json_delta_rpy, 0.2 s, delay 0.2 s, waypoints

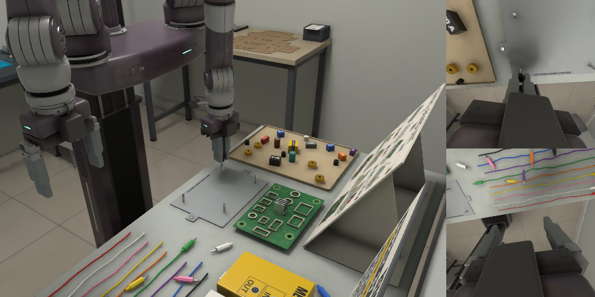R 299 -428 244, 0 1 -100, 0 -100 -1, 94. L 295 14 55, 0 0 -100, -26 -96 0, 12. Base. Camera 833 -739 606, -50 71 -50, 82 57 -2

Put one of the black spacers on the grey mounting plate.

{"right": {"position": {"x": -0.2, "y": 0.1, "z": -0.4}, "rotation": {"roll": -0.4, "pitch": -0.1, "yaw": 0.0}}, "left": {"position": {"x": 0.6, "y": 1.2, "z": -8.6}, "grip": 0.00}, "base": {"forward": 0.6, "left": -0.2, "turn_left": 0.0}}
